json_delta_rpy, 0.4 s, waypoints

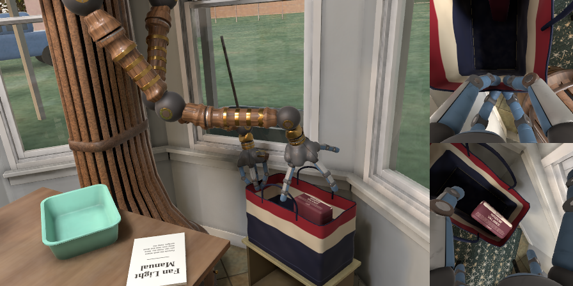R 742 81 726, 24 33 -92, 81 -59 0, 195, tips 0 -108 179, 146 0 157, 0 108 179, -146 0 157. L 475 234 573, 22 -13 -97, 25 -95 18, 12, tips 0 19 179, 17 1 180, -1 -13 179, -13 -1 179. Camera 928 -1153 1355, -40 85 -36, 92 39 -8

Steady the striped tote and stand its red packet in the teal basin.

{"right": {"position": {"x": 0.9, "y": -4.7, "z": -66.3}, "rotation": {"roll": -2.3, "pitch": 1.1, "yaw": 0.4}, "grip": 0.88, "thumb": {"thumb_x": 0.0, "thumb_y": 11.1, "thumb_z": 1.1}, "index": {"index_x": -1.9, "index_y": 0.0, "index_z": 1.9}, "middle": {"middle_x": 0.0, "middle_y": -15.4, "middle_z": 2.2}, "ring": {"ring_x": 1.9, "ring_y": 0.0, "ring_z": 1.9}}, "left": {"position": {"x": -0.2, "y": 0.1, "z": 0.4}, "grip": 0.00, "thumb": {"thumb_x": 0.0, "thumb_y": -3.1, "thumb_z": -1.5}, "index": {"index_x": -7.8, "index_y": -1.0, "index_z": -3.9}, "middle": {"middle_x": 1.0, "middle_y": 5.7, "middle_z": -2.7}, "ring": {"ring_x": 5.8, "ring_y": 1.0, "ring_z": -2.9}}}
